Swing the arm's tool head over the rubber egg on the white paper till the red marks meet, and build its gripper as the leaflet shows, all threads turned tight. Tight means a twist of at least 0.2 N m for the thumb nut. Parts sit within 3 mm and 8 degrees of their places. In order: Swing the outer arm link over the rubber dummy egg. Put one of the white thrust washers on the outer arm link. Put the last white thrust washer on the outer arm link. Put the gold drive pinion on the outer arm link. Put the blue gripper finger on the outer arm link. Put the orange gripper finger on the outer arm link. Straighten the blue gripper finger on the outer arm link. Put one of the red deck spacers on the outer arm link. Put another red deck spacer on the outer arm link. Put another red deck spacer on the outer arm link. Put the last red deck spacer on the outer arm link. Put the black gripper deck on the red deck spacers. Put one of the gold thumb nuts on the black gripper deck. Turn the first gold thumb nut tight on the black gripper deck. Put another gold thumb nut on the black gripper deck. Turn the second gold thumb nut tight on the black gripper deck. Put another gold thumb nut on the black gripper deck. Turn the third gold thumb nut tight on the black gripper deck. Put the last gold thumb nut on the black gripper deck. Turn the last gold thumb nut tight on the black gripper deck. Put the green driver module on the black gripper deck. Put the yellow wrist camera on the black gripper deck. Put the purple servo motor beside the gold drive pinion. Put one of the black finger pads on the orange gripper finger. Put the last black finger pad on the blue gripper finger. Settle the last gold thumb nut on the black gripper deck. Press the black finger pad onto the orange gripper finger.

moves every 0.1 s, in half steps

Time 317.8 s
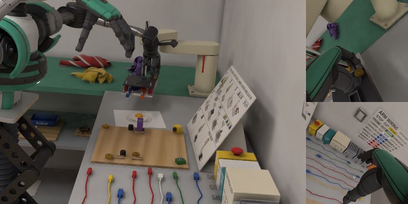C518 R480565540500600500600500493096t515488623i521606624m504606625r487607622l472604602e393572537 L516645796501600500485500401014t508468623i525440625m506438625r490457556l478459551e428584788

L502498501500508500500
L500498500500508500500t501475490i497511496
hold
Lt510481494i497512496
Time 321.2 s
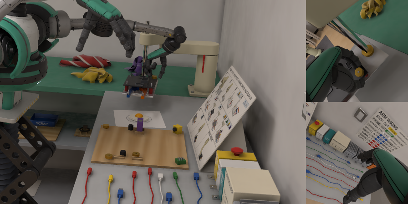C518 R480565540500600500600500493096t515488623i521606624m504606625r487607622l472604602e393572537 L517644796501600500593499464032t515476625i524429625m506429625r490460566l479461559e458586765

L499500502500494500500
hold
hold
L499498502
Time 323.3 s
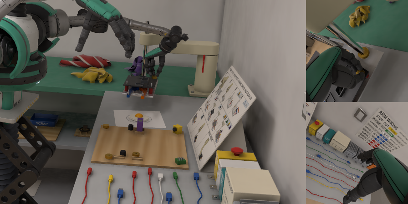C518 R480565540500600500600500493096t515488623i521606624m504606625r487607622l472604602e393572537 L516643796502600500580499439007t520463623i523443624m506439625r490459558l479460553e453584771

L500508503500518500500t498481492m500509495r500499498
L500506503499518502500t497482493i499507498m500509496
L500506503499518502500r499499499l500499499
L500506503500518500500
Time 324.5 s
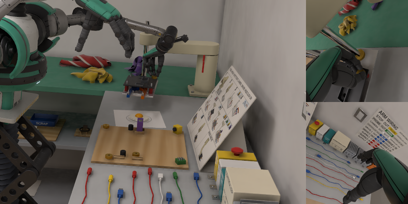C518 R480565540500600500600500493096t515488623i521606624m504606625r487607622l472604602e393572537 L516643796502600500562499422007t524463623i523442624m506440624r490457556l478458551e447583776

L502508501500518500500t494482493
L503508503500518500500
L503508503500518500500
L503508503499518502500
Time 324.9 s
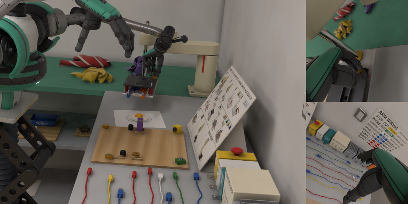C518 R480565540500600500600500493096t515488623i521606624m504606625r487607622l472604602e393572537 L516643796502600500553499415006t526462623i523442624m506440624r490457556l478458551e445583778

L503508503499516502500t492484494
hold
L503508503500504500500
Lt491485494i499506498m500506497
L502502501500500500500
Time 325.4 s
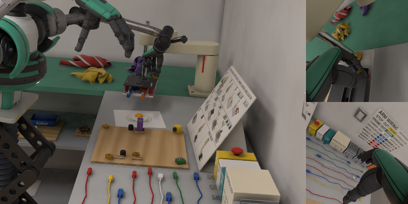C518 R480565540500600500600500493096t515488623i521606624m504606625r487607622l472604602e393572537 L516643796502600500549499413006t527462623i523442624m506440624r490457556l478458551e443583779

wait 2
L502502501
hold
L500500500500500500500
hold
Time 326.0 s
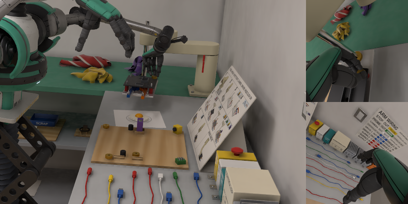C518 R480565540500600500600500493096t515488623i521606624m504606625r487607622l472604602e393572537 L516643796502600500550499413006t526462623i523442624m505440624r490457556l478458551e443583779

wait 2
Lt494487495i499505498m500505497
Lt494495498i500500499m501500499r500502502l501501502
Lt492508501i500492501m501493501r500501504l501501503
Lt491515501i501488501m501490501r500502509l501502507
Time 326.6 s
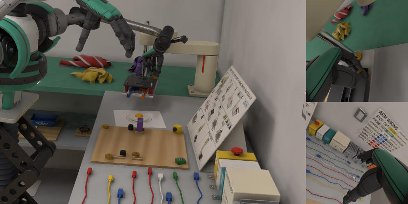C518 R480565540500600500600500493096t515488623i521606624m504606625r487607622l472604602e393572537 L516643796502600500550499413008t526463623i523441624m506439624r490458558l479459553e443583779

Lt490516502i501487502m501490502l501502506
Lt491514501i500493501m500494501r500501505
Lt496505500i500498500m500498500r500500502l500500502
Lt499500500l500500501
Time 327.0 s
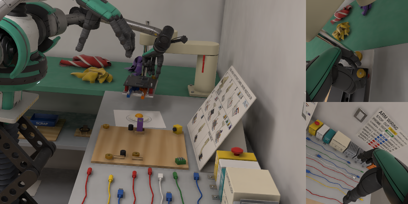C518 R480565540500600500600500493096t515488623i521606624m504606625r487607622l472604602e393572537 L516643796502600500549499413035t514479625i524429626m506429626r490459565l479461559e443583779

Lt501498500r500500501
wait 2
L504506501500502500500
L509512502500500500500
L506510502500486500500
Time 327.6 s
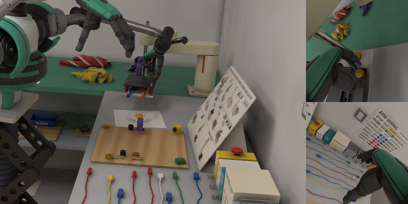C518 R480565540500600500600500493096t515488623i521606624m504606625r487607622l472604602e393572537 L516644796501600500549499413033t515477624i524430625m506429625r490459566l479461559e444583778

L504504501500470500500
L502500501500456500500
L500500500500448500500
L500500500500446500500
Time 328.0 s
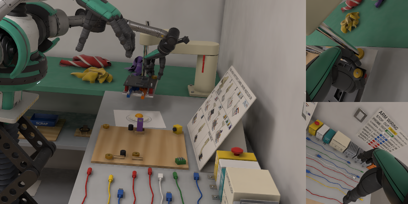C518 R480565540500600500600500493096t515488623i521606624m504606625r487607622l472604602e393572537 L517645796502600500572499431033t515477624i524430625m506429625r490459566l479461559e451584773

L500500500500446500500
L500498500500452500500
L500498500498462499500
L498500499500478500500
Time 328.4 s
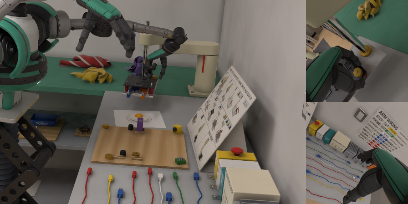C518 R480565540500600500600500493096t515488623i521606624m504606625r487607622l472604602e393572537 L517645796502600500592498460033t515477624i524430625m506429625r490459566l479461559e458587765

L497500500500492500500
L500500500
hold
hold
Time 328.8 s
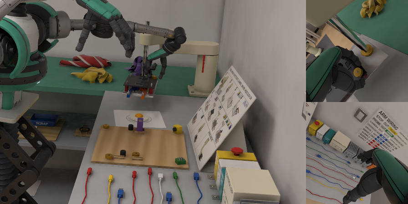C518 R480565540500600500600500493096t515488623i521606624m504606625r487607622l472604602e393572537 L517645796502600500593498463033t515477625i524430625m506429625r490459566l479461559e459587764

L497496500
L494492500t500497500i500502500m500503500
Lt500491500i500508500m500508500
Lt500488500i500511500m500512500
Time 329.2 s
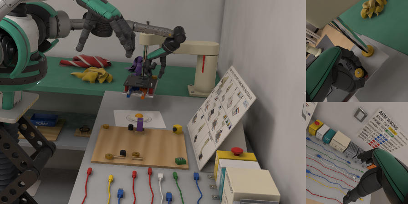C518 R480565540500600500600500493096t515488623i521606624m504606625r487607622l472604602e393572537 L516644796502600500593498463027t515474625i524432625m506432625r490459566l479461559e458587765

Lt500496500i500504500m500502500
Lt501491497i499503499m500504498r500500499l500500499
Lt502480492i498506497m499509495r500500497l500500498
Lt503471487i498512495m499515493
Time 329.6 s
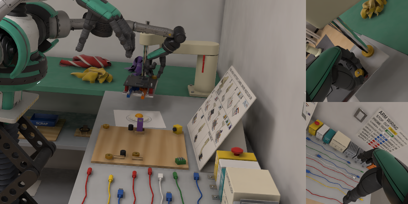C518 R480565540500600500600500493096t515488623i521606624m504606625r487607622l472604602e393572537 L516644796502600500593498463016t515468624i523438625m506436625r490459565l479461558e458587765

Lt503473489r500500497l501500497
Lt502477491i499510497r500500497
L498504499499510502500t502480492m500512495l501499498
L500504500499522502500t502479491m500512495r500500497l500500498
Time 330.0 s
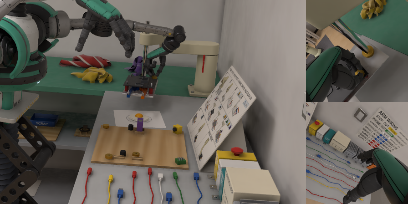C518 R480565540500600500600500493096t515488623i521606624m504606625r487607622l472604602e393572537 L516643796502600500592498461008t517463622i523443623m506438624r490460561l479461555e458586766

L500504500500530500500t501478490i499507497l500500498
L500506500500530500500t501477489m499513494r500499497l500500498
L502506501500524500500
L502506501500520500500r500499498l500499498
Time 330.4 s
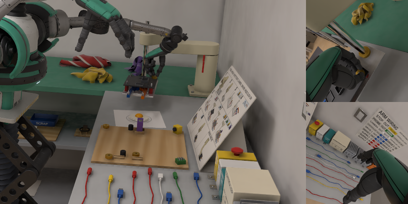C518 R480565540500600500600500493096t515488623i521606624m504606625r487607622l472604602e393572537 L516643796502600500583498444007t520463623i523442623m505438624r490459558l479460553e454585770

L502506501499514502500
L502506501499510502500r499499498
L502506501500508500500
L502506501500506500500l500499499
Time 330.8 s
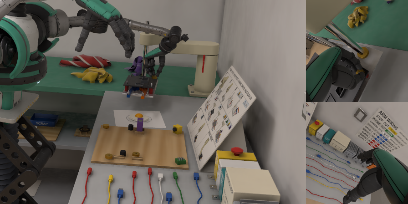C518 R480565540500600500600500493096t515488623i521606624m504606625r487607622l472604602e393572537 L516643796501600500578499438007t521463623i523442623m505439624r490458556l479460552e452585772

L500506503500506500500
L502506501500506500500
L502506501500506500500
L502506501499508502500
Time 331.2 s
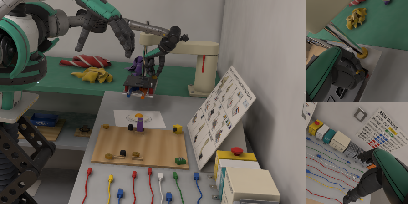C518 R480565540500600500600500493096t515488623i521606624m504606625r487607622l472604602e393572537 L516643796502600500576499435007t522463622i523442623m505439624r490458556l478459551e451584773

L500506503499508502500
L500506503500508500500
L502506501500506500500
L502506501500506500500
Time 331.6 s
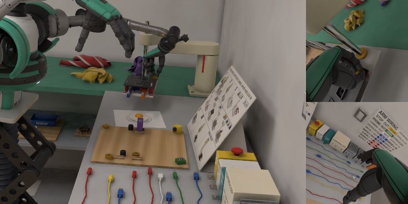C518 R480565540500600500600500493096t515488623i521606624m504606625r487607622l472604602e393572537 L516643795501600500573499432007t522463622i523442623m505439624r490458556l478459551e450584773

L502506501500506500500
L500506503499508502500
L500506503499508502500
L502506501500506500500
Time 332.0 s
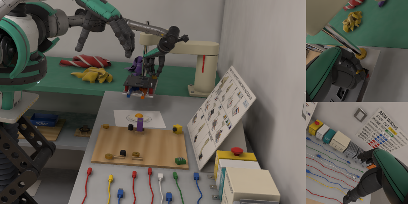C518 R480565540500600500600500493096t515488623i521606624m504606625r487607622l472604602e393572537 L516643795501600500570499429007t523463622i523442623m505440624r490458556l478459551e450584774

L502506501500506500500
L502506501498508499500
L503506503498508499500
L503506503500508500500
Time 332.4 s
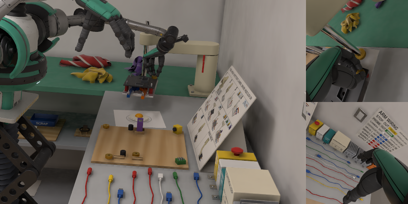C518 R480565540500600500600500493096t515488623i521606624m504606625r487607622l472604602e393572537 L516643795502600500567499426007t523462622i523442623m505440624r490458556l478459551e449584775

hold
L503506503499506502500
L503506503499508502500
L502506501500508500500
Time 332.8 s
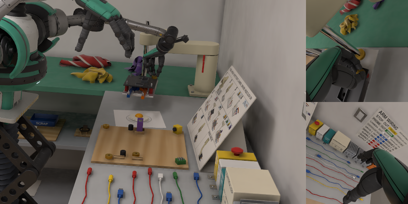C518 R480565540500600500600500493096t515488623i521606624m504606625r487607622l472604602e393572537 L516643795501600500565499424007t524462622i523442623m505440624r490458556l478459551e448584775

L502506501500508500500
L503506503500508500500
L503506503498508499500
L503506503498508499500
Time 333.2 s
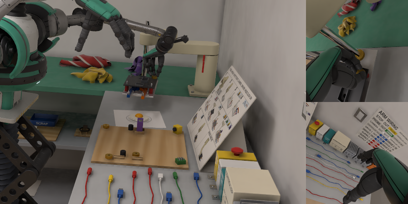C518 R480565540500600500600500493096t515488623i521606624m504606625r487607622l472604602e393572537 L516643795502600500561499421006t525462622i523442623m505441624r490458556l478459551e447584776

hold
L503506503500508500500
L504506501500512500500
L504506501500516500500
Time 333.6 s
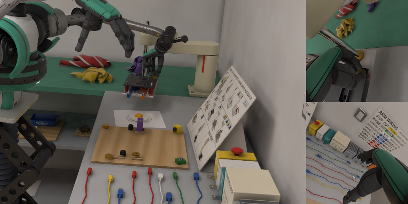C518 R480565540500600500600500493096t515488623i521606624m504606625r487607622l472604602e393572537 L516643795502600500557499418006t525462622i523441623m505441624r490458556l478459551e446583777

L503506503499514502500
L503506503499510502500
L504506501500508500500
L504506501500508500500
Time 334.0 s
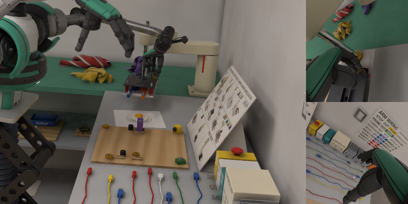C518 R480565540500600500600500493096t515488623i521606624m504606625r487607622l472604602e393572537 L516643795501600500551500414006t526462622i523441623m505441624r490458556l478459551e444583778

L504506501498508499500
L503506503498508499500
hold
hold
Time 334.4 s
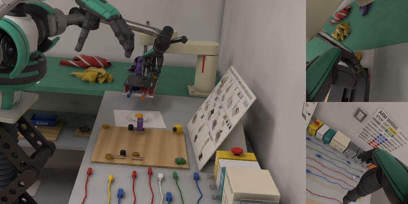C518 R480565540500600500600500493096t515488623i521606624m504606625r487607622l472604602e393572537 L516643795502600500548499412005t527462622i523441623m504442624r490458556l478459551e443583779

L502502501500500500500
hold
hold
hold
L500500500500500500500
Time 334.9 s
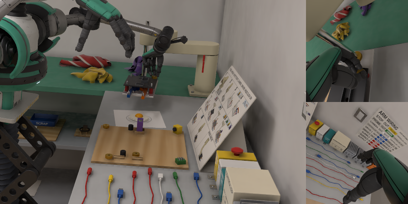C518 R480565540500600500600500493096t515488623i521606624m504606625r487607622l472604602e393572537 L516643795502600500549499413005t527462622i523441623m505442624r490458556l478459551e443583779

hold
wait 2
Lt495479491r500499500
Lt494483493i499506498m501507496r500499501l500500501
Lt492497499i500499500m501499499r500501502l501502502
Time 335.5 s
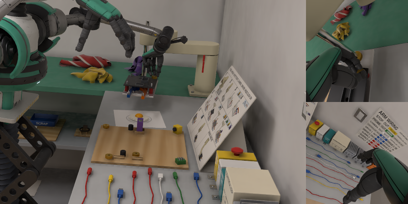C518 R480565540500600500600500493096t515488623i521606624m504606625r487607622l472604602e393572537 L516643795502600500549500413005t527462622i523441623m505442624r490457557l478459551e443583779

Lt492512502i500491502m501490501r500502505l501502505
Lt491516502i500488502m501488501r500502508l501502507
Lt489517502i501487502m501489502r500501507
Lt491512501i500495501m501495501
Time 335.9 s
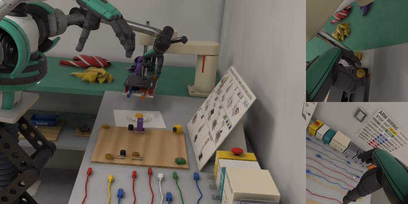C518 R480565540500600500600500493096t515488623i521606624m504606625r487607622l472604602e393572537 L516643795502600500549499413033t517477624i524429625m506429625r490460565l479461558e443583779

Lt496503500r500500502l500500502
Lt499499500i500501500
Lm500501500
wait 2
L506502502500502500500
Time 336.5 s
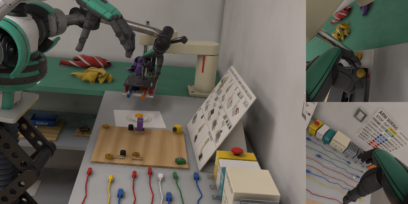C518 R480565540500600500600500493096t515488623i521606624m504606625r487607622l472604602e393572537 L516643795502600500549499413033t514478624i524429625m507430625r490460566l478461560e443583779

L510504503500498500500
L509504502499478502500
L503500500497452500500
L500500500500432500500
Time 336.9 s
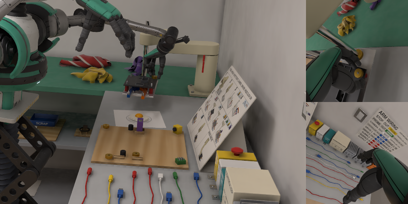C518 R480565540500600500600500493096t515488623i521606624m504606625r487607622l472604602e393572537 L517644796501600499567498426033t514478624i524429625m507430625r490460566l478461560e448584775

L500500500500424500500
L501500498500428500500
L500498500500440500500
L499498502500464500500
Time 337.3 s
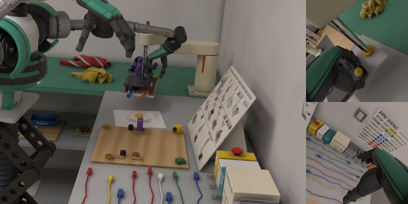C518 R480565540500600500600500493096t515488623i521606624m504606625r487607622l472604602e393572537 L517644796501600500594498466033t514478624i524429625m507430625r490460566l478461560e459587764

hold
hold
hold
L499500502
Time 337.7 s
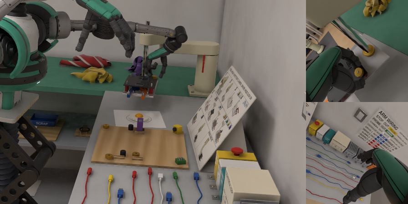C518 R480565540500600500600500493096t515488623i521606624m504606625r487607622l472604602e393572537 L517644796501600500595498468033t514478624i524429625m507430625r490460566l478461560e461588762

L496500502
L496500502
hold
L497502500
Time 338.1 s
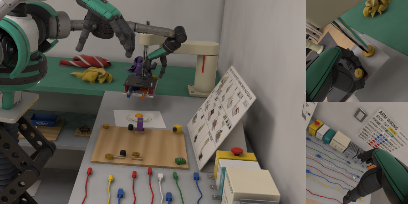C518 R480565540500600500600500493096t515488623i521606624m504606625r487607622l472604602e393572537 L516644796501600500595498468033t514478624i524429625m507430625r490460566l478461560e460588763

hold
L500502500
hold
L500502500
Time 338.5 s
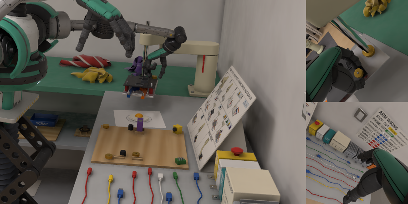C518 R480565540500600500600500493096t515488623i521606624m504606625r487607622l472604602e393572537 L516644796501600500595498468033t514478624i524429625m507430625r490460566l478461560e460588763

hold
hold
L500500500
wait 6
L498500499
hold
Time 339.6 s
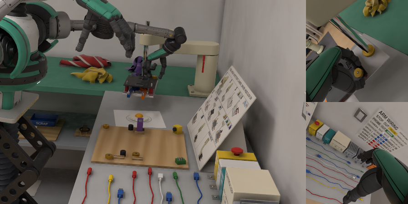C518 R480565540500600500600500493096t515488623i521606624m504606625r487607622l472604602e393572537 L516645796501600500595499468033t514478624i524429625m507430625r490460566l478461560e460588763

L500502500
hold
L500500500
hold
Lm500499500
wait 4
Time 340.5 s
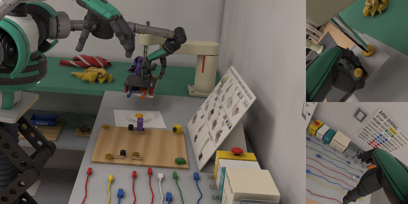C518 R480565540500600500600500493096t515488623i521606624m504606625r487607622l472604602e393572537 L516645796501600500595499468033t514478624i524429625m507429625r490460566l478461560e460588763

L500498500
L500496500t501498500i500503500m500503500
Lt501492500i500508500m500508500
Lt500489500i500512500m500512500
Lt500489500i500508500m500510500
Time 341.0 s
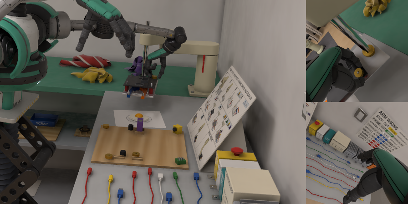C518 R480565540500600500600500493096t515488623i521606624m504606625r487607622l472604602e393572537 L516644796501600500595499468021t515471624i524436626m507435626r490460566l478461560e460588763

Lt500496500i500505500m500499500
Lt501495498i499502499m499504498
Lt502483494i498507497m499510495r500500498l501499498
Lt502476490i498511495m499515493r500500497
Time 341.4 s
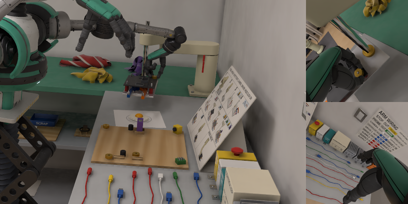C518 R480565540500600500600500493096t515488623i521606624m504606625r487607622l472604602e393572537 L516644796501600500595499468016t515469624i523439625m506436626r490460566l479461559e460588763

Lt502481493i499509497m500512495l501500497
L500498500500510500500t502480493i499510497m500513495r500500497l501500497
L500498500500522500500r500500497
L500498500500532500500m499513495l500500498
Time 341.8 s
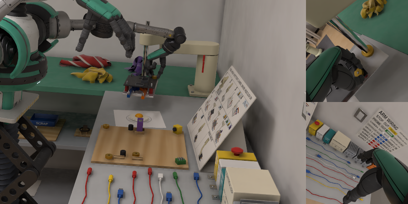C518 R480565540500600500600500493096t515488623i521606624m504606625r487607622l472604602e393572537 L516644796501600500592499461015t516468624i524440625m507437625r490460562l479460556e458587765

L500498500500538500500t500479492i498510496r500500497l500500498
L500498500501540498500t499476490i497512495m499514494l500500498
L502500501501540498500t499473489i497514495m499514494r500499497l500499498
L500498500500540500500t498472488m499514493l500499498
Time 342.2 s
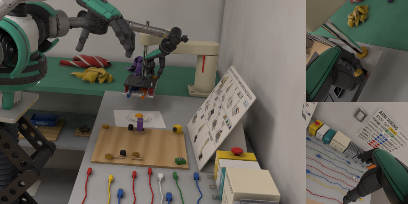C518 R480565540500600500600500493096t515488623i521606624m504606625r487607622l472604602e393572537 L516645796502600500577499436013t519468624i523440625m506439625r490460559l479460553e452585772

L500498500500540500500t497472488r500499498l500499498
L500498500500540500500t495473489i498513495r500499498
L498498499500540500500
L498498499500540500500
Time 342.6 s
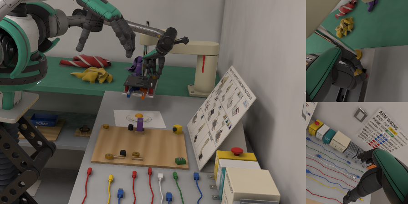C518 R480565540500600500600500493096t515488623i521606624m504606625r487607622l472604602e393572537 L517645796501600500556499417010t522465623i524442625m504439625r490458556l478459551e446584777

L499498502500540500500t490476489r499498499l500499499
L500500500500496500500t488478490i497512495m502513494
hold
Lt488478490i498508497m501514494
